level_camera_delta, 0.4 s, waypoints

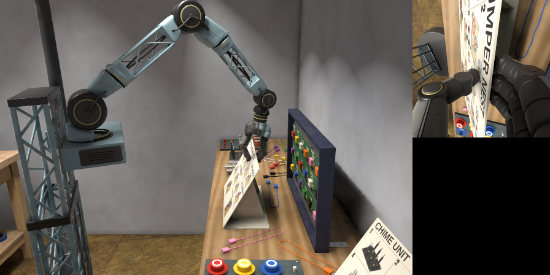R 183 515 1415, -21 98 2, 98 21 -6, 0, tips 0 -13 174, 30 8 177, 0 8 177, -30 7 177. Base. Camera 753, -1 28 96, 100 5 0

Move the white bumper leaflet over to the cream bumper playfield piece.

R490495501500500500500t500523488i500487494m500487494r500488494 B500500500
